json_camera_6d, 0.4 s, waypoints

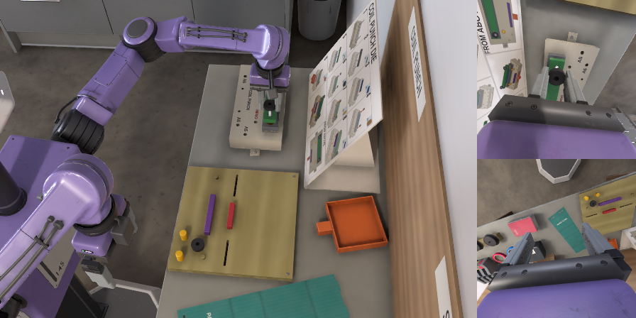R -205 159 882, 6 58 82, 23 -80 55, 94. L 82 -144 1366, 5 59 81, -99 -10 13, 32. Base. Camera 1148, -6 -59 -81
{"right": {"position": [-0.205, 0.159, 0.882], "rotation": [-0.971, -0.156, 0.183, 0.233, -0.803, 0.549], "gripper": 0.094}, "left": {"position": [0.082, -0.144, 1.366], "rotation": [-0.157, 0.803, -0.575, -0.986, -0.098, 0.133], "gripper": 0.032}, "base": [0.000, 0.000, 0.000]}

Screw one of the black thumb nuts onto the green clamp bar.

{"right": {"position": [-0.205, 0.159, 0.882], "rotation": [-0.971, -0.156, 0.183, 0.233, -0.803, 0.549], "gripper": 0.094}, "left": {"position": [0.083, -0.143, 1.368], "rotation": [-0.158, 0.804, -0.573, -0.986, -0.095, 0.139], "gripper": 0.000}, "base": [0.000, 0.000, 0.000]}
